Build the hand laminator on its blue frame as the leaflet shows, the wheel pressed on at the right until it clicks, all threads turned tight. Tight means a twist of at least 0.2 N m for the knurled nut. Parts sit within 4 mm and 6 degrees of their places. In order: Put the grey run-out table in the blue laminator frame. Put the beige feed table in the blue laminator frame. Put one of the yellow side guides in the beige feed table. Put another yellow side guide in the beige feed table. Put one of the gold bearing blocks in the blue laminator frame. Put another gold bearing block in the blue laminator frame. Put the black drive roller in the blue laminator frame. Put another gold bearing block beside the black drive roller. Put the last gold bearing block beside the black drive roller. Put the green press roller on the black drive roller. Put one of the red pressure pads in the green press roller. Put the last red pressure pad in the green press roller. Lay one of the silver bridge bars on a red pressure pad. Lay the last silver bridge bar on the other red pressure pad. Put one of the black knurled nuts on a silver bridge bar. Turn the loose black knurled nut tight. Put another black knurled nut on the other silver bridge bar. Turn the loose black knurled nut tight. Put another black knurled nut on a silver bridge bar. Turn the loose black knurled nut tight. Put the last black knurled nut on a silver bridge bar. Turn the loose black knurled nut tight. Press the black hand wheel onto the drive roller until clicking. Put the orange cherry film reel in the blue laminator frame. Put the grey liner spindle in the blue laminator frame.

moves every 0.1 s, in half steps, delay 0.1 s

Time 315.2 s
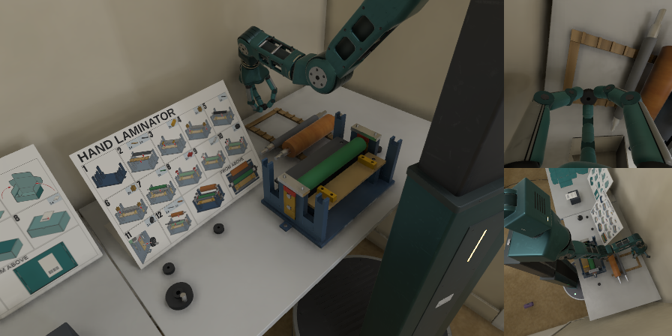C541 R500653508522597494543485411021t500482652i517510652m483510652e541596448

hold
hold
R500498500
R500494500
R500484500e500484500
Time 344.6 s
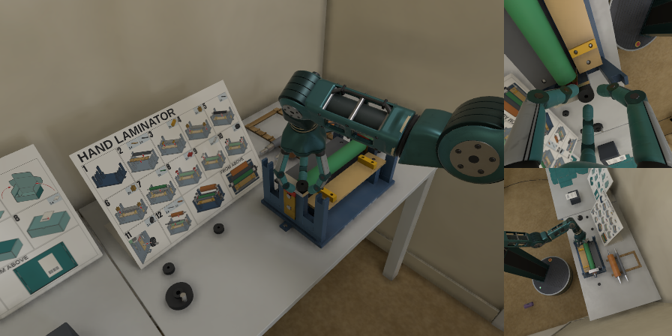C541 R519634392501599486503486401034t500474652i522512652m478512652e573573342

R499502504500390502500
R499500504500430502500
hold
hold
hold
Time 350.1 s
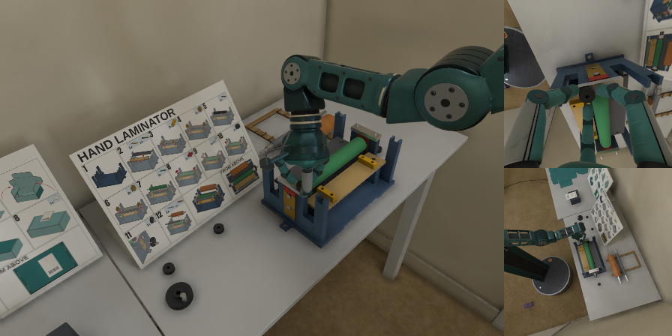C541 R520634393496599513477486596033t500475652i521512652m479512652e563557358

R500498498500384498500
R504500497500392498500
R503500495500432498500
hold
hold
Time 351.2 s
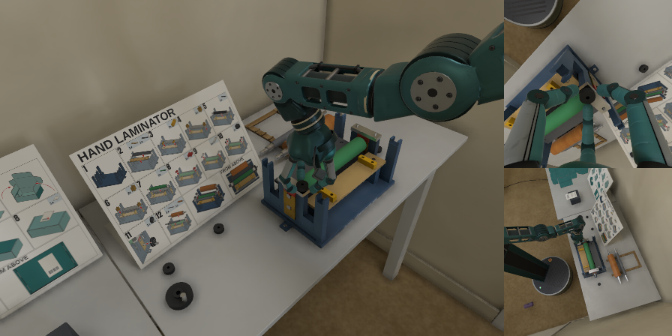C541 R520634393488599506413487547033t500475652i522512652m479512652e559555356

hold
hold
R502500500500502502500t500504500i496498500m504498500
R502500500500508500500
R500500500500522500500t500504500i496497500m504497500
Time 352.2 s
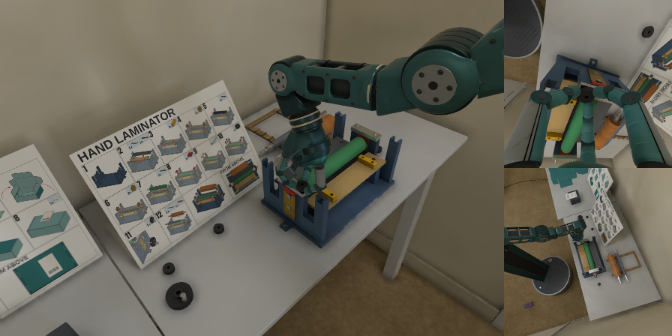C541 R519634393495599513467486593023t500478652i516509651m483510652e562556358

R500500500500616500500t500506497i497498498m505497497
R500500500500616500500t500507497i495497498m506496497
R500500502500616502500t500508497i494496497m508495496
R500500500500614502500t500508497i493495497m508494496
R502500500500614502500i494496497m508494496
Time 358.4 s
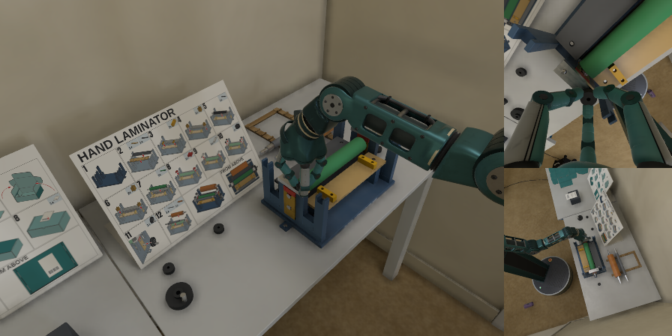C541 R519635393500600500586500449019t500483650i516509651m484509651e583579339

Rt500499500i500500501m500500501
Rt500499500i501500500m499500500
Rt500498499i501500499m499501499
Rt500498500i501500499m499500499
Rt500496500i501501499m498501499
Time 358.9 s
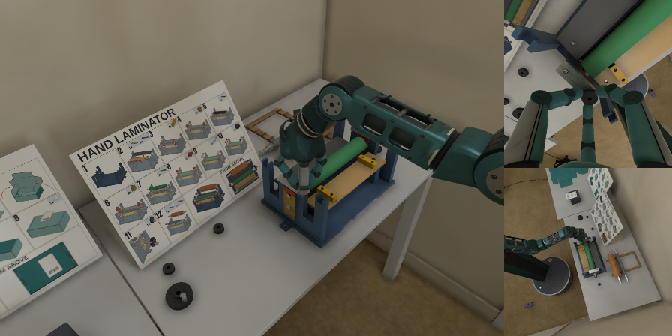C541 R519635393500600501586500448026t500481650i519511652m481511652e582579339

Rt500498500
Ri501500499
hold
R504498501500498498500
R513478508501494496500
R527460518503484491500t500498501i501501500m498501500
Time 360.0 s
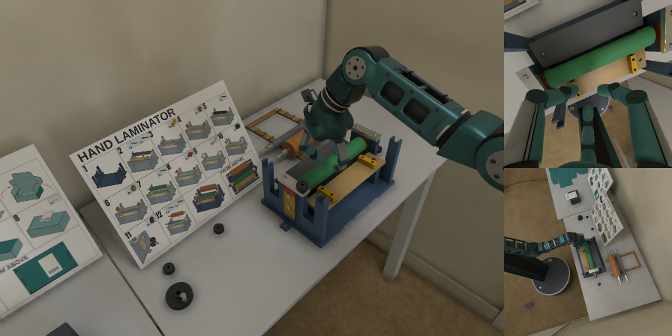C541 R542627409517597517598483494036t500474652i523513652m477513652e587578345

R605484575515428469500
R605484573515430469500
R605488573517432469500
R605496573521432466500
R602500569523432466500
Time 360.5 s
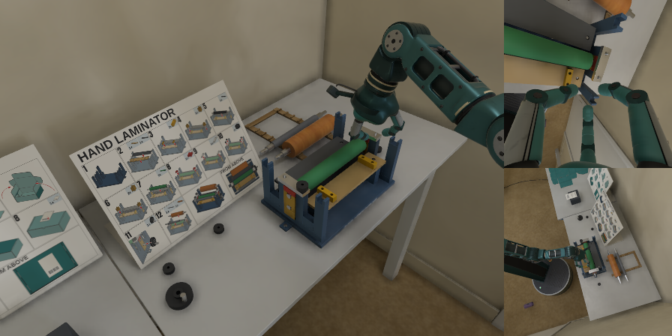C541 R571624430524586546574454548037t500474652i524514652m477513652e595577351

R600500559521430466500
R597498548517432469500
R580494530512442472500
R561492517506454477500
R533494507502474488500
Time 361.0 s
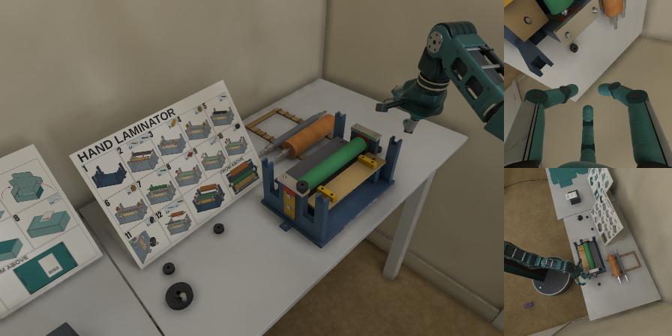C541 R594622441512573567525433570037t500474652i524514652m477513652e604579350

hold
R498498500500500498500
hold
hold
R500500500
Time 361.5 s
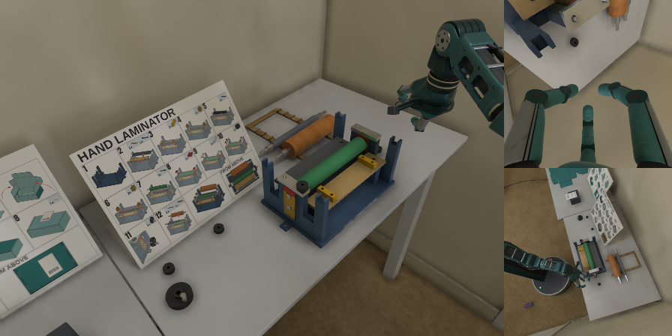C541 R596622441511573567521432570037t500474652i524514652m477513652e604579350

B501500504
B503500510
B506500519
B508500526
R496502503 B510500533
B512500540
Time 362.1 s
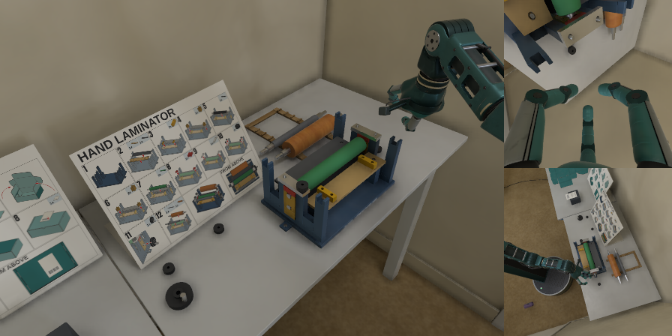C541 R586622442507573568517432572037t500474652i524514652m477513652e599579353

B514501547
B516501553
R498500498 B518501558
B520501563
B521501568
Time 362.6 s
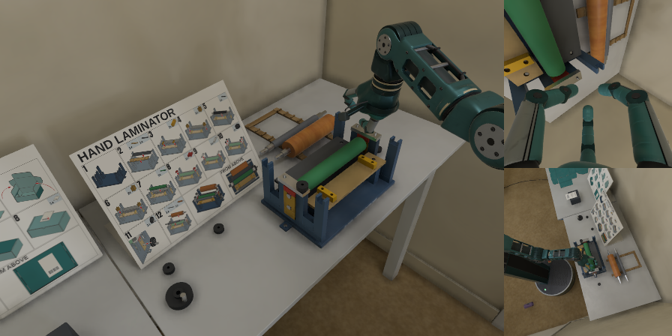C541 R555622442493573568503432573037t500474652i524514652m477513652e585579357

R498500500 B522502573
B523502577
B524502578
B525502580
B526502583
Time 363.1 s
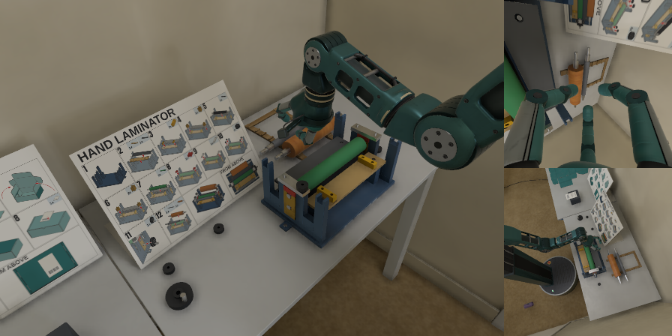C541 R512622431475573563482432571037t500474652i524514652m477513652e563579358

B526502584
B526502583
B525502583
B525502583
B525502581
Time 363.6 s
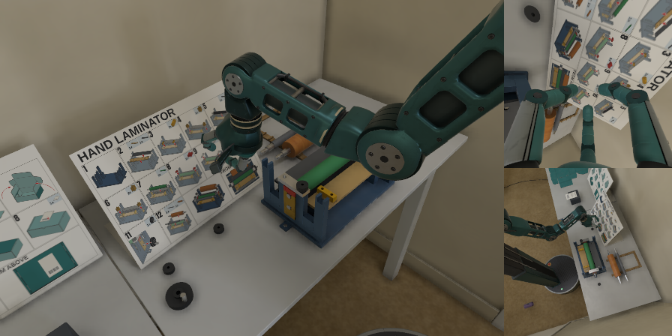C541 R469622406456573552461432562037t500474652i524514652m477513652e541579352

B524502578
B523502575
B522502572
B521502567
B519502562
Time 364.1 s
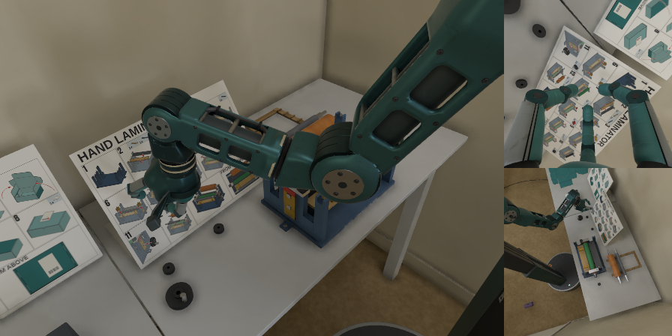C541 R439622372443573538445432548037t500474652i524514652m477513652e524579341

B518502557
B516501551
B514501544
R500500502 B512501538
B510501533
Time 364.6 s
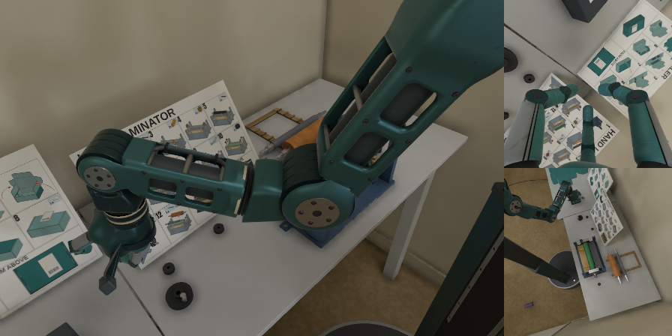C541 R424622345437573526436432536037t500474652i524514652m477513652e514579332

B507501526
B505501518
R503498504 B503501510
hold
hold
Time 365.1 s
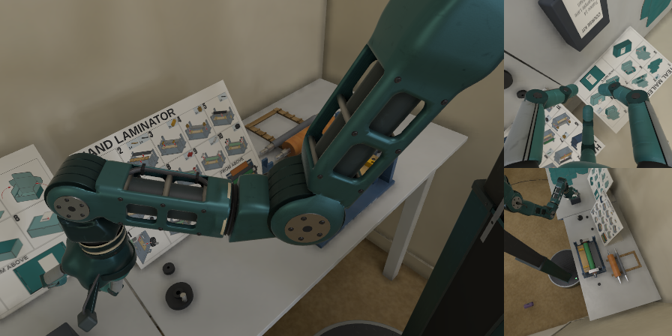C541 R421622335435573522434432532037t500474652i524514652m477513652e511579329

hold
hold
hold
R516514522507480493500 B500500500
R533528545512460484500
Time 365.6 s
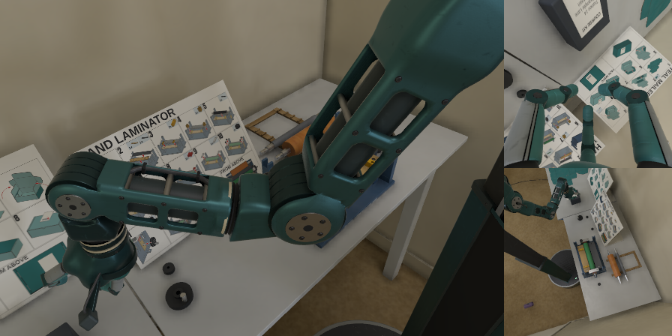C541 R421622335435573521433432530037t500474652i524514652m477513652e512579329

R547538566517444477500
R555544576520434475500
R559548580522430472500
R559548578522428472500
R559548576522428474500
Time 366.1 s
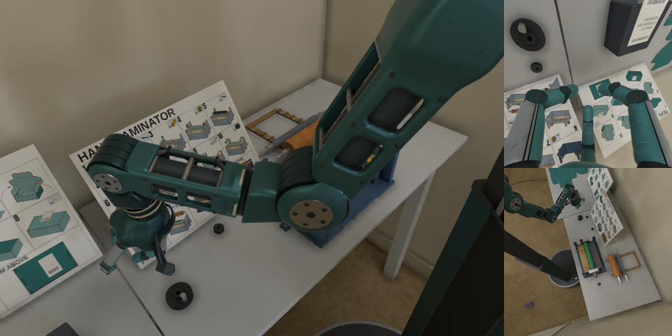C541 R435634353447585500418449476037t500474652i524514652m477513652e516581336

R559548576522428474500
R561548577522428474500
R559548578522428474500
R559548578524428474500
R559548578525428476500
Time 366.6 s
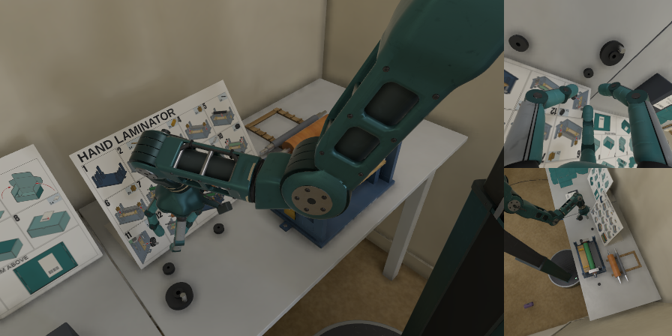C541 R452647374474596489445476420037t500474652i524514652m477513652e519581342

R559550576523428476500
R556550570521432477500
R543548554517446481500
R528544536512462488500
R513528518507480495500
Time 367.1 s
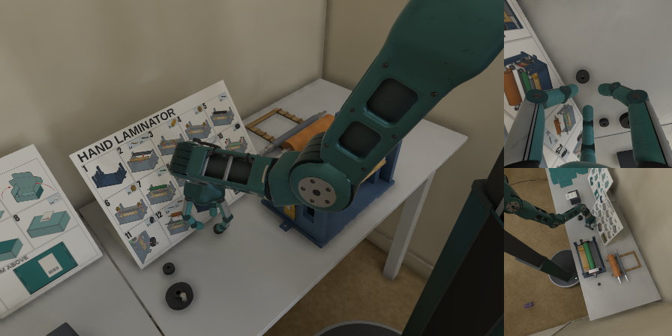C541 R467660392499600498497498400037t500473652i524514652m477513652e522582345

hold
hold
hold
R500512500
R498524502502500502500
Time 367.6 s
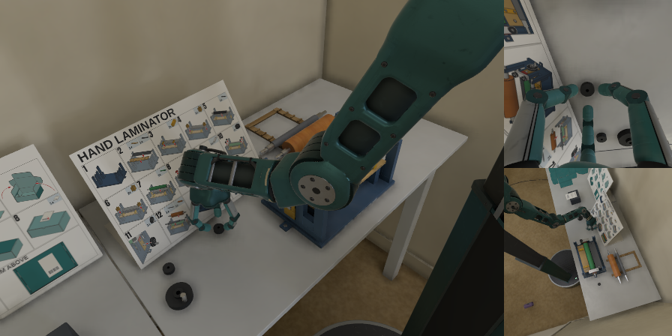C541 R468663393500600500502500400037t500473652i524514652m477513652e522582345

R498528502
R498524500500500500500
R500514498
hold
hold
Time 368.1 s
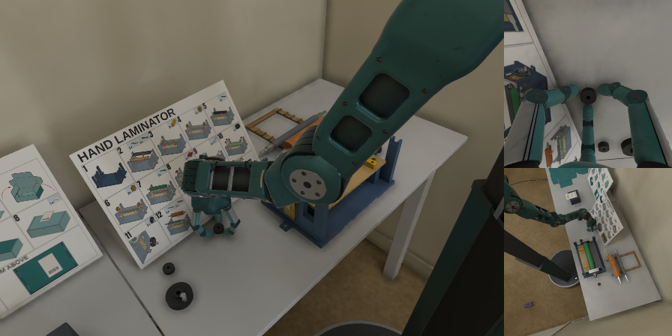C541 R468669393500600500502500400037t500473652i524514652m477513652e520581346

hold
Rt500504500i495497500m504498500
Rt500509500i491495500
Rt500504500i496497500m504498500
Rt500504501i495497500m504497500
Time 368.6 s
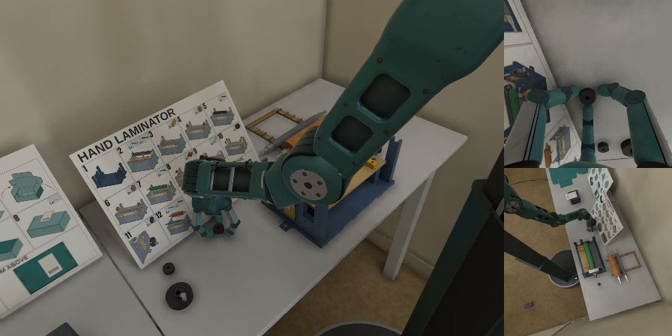C541 R468669393500600500502500400027t500479652i519511653m480512652e520581346

Rt500503500m504498500
Rt500501500i497498499m502499499
Rt500504497i493496496m506496496
Rt500507496i488493494m511494494
Rt500509496i488493494m512493494
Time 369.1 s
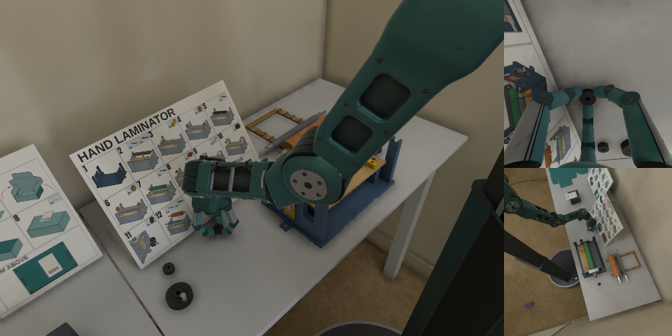C541 R468669393500600500502500400022t500481652i516509652m483510652e520581346

Rm511494495
hold
hold
R506472515502502498500
R515444534501504496500
R527428556499508494500
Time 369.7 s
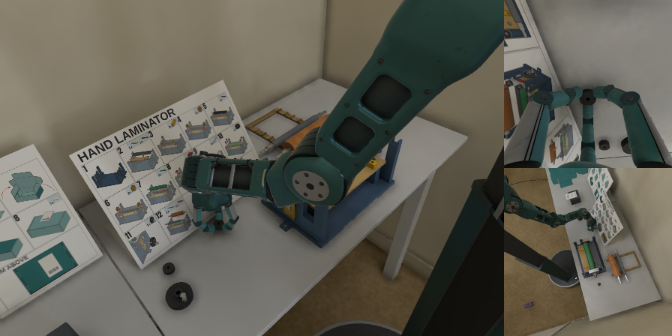C541 R470663397501600501501501400021t500481652i516509652m483510652e522581346

R538420573499510492500
R541414583499508494500
R544414584497508496500
R553422581495510497500
R565432577496510499500
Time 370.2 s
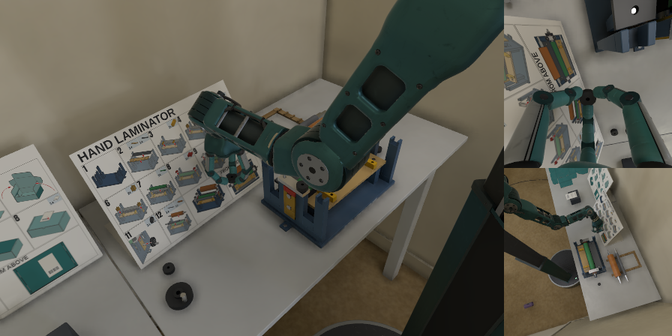C541 R482641417505600498492499400021t500481652i516509652m483510652e524580354

R581450566498510498500
R592468556498510498500
R585484539498510498500
R567492526
R536498512
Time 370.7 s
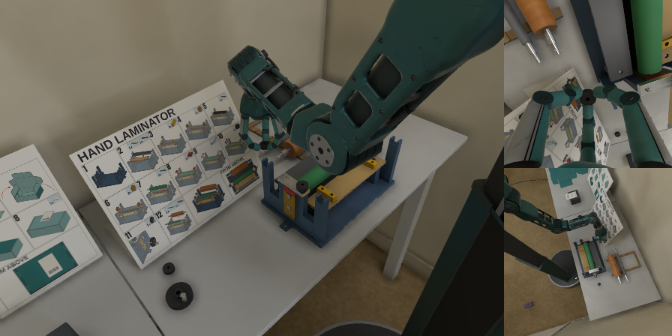C541 R503633431505600495484496401021t500481652i516509652m483510652e531580359

R511500502502502500500
hold
hold
R500500500 B501500500
B508500500
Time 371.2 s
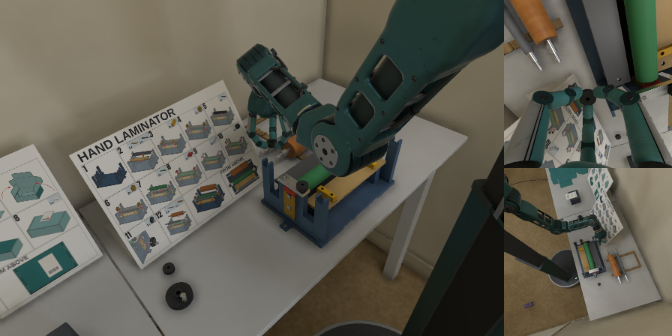C541 R505633431505600496483497401021t500481652i516509652m483510652e532581359

B517500500
B521500499
B514500499
hold
hold
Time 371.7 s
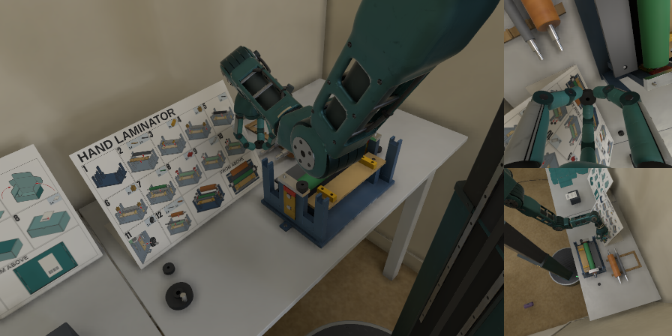C541 R496633431506600496483497401021t500481652i516509652m483510652e525581359

hold
hold
hold
hold
hold
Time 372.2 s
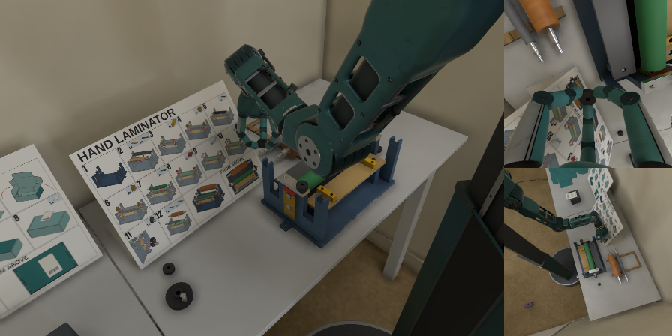C541 R498633431505600496483497401021t500481652i516509652m483510652e525581359

hold
hold
R534496511500502500500
R564494520500506500500
R594494530500508502500
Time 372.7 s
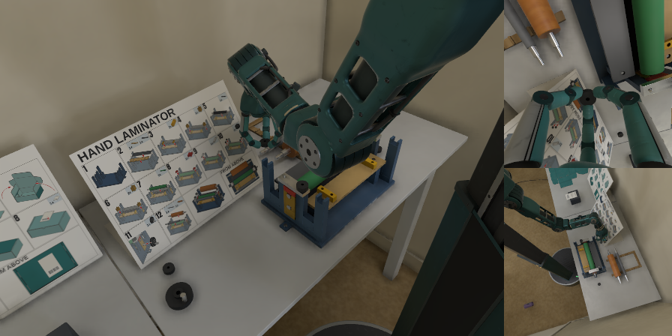C541 R504632433505600496481497402021t500481652i516509652m483510652e528581359

R613492537500510502500
R624488539500512502500i489493494m510493495
R625488537502512502500m510493495
R623488537502510502500m510493495
R621488536504510501500m510493495
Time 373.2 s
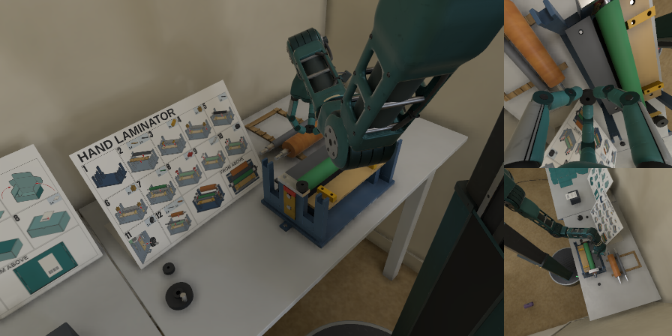C541 R537630442502600496472497404021t500481652i516509652m483510652e538581363

R621490534504510501500m510493495
R616494530504508501500m510493495
R591506524504506501500t500504498i492495496m506495497
R559520515504504501500m506495497
R527516506t500506498m507494497
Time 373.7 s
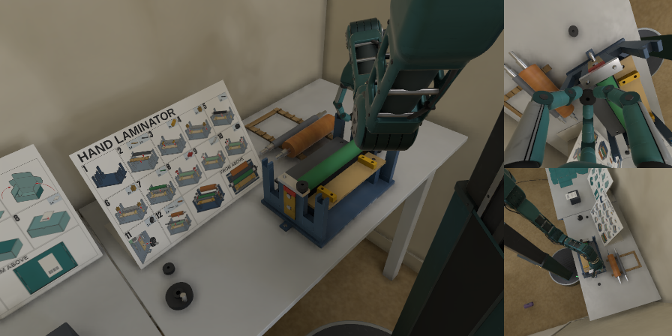C541 R563630449500600499465499406022t500481652i516509652m483510652e548578368

Rt500505498i493495496m506495497
Rm506495497
Rm506495497
Rm506495497
R500502500m506495497
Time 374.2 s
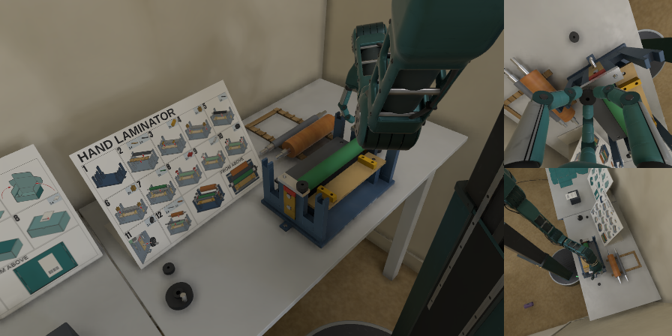C541 R564631450500600500465500406022t500481652i516509652m483510652e548578368

R500508500m506494497
R498520500498502500500m506494497
R496522501m506494497
Rm506494497
Rt500505498i491495496m507493496
